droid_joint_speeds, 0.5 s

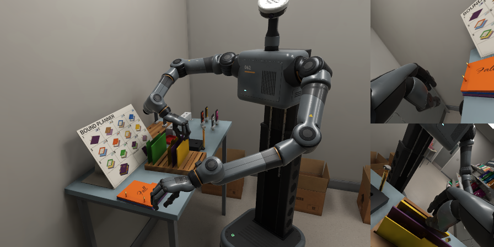R joints 52 77 -75 92 -49 75 68, 428 -217 154, -6 10 -99, -54 83 11, 11, tips 17 33 124, 25 60 125, 6 60 125, -13 40 67. L joints 39 26 -54 63 -10 -11 69, 734 39 78, 42 -28 -86, -81 32 -50, 26, tips 17 -26 124, 25 -68 125, 6 -68 125, -14 -68 121. Torso joints 756. Base. Camera 1095 661 639, -58 -74 -35, -77 63 -5

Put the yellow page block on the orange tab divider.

[-0.05, -0.08, -0.04, -0.09, -0.04, -0.04, -0.06, 1.00, 0.000, 0.014, 0.000, -0.002, -0.013, 0.000, 0.000, -0.009, 0.000, 0.000, 0.000, 0.000, 0.00, 0.00, 0.00, 0.00, 0.00, 0.00, 0.00, 0.74, 0.000, 0.000, 0.000, 0.000, 0.000, 0.000, 0.000, 0.000, 0.000, 0.000, 0.000, 0.000, 0.000, 0.000, 0.000, 0.000]
